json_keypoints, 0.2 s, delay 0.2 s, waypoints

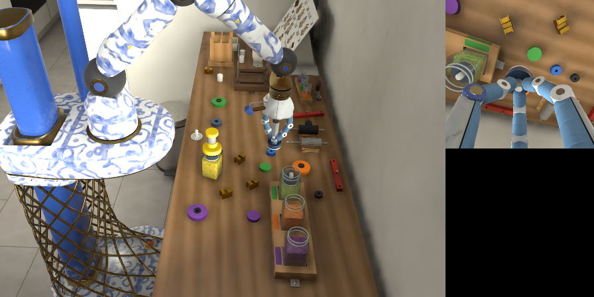R 538 18 161, 0 1 -100, 19 98 1, 7, tips 0 -13 147, 10 6 147, -8 5 146. Base. Camera 415 -1000 943, -3 77 -63, 100 4 1
{"arm": {"points": [537.6, 17.3, 281.1, 535.3, 5.2, 161.0, 540.3, 31.5, 161.2], "thumb": [0.0, -12.9, 146.9], "index": [9.9, 6.3, 146.9], "middle": [-8.3, 4.6, 146.3]}, "base": [0.0, 0.0, 0.000]}

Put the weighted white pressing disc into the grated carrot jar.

{"arm": {"points": [561.2, -80.7, 291.1, 560.1, -90.5, 171.1, 563.9, -70.9, 171.1], "thumb": [0.0, -3.1, 142.2], "index": [-0.7, -2.1, 140.0], "middle": [1.4, -0.7, 140.5]}, "base": [0.0, -0.5, -0.001]}
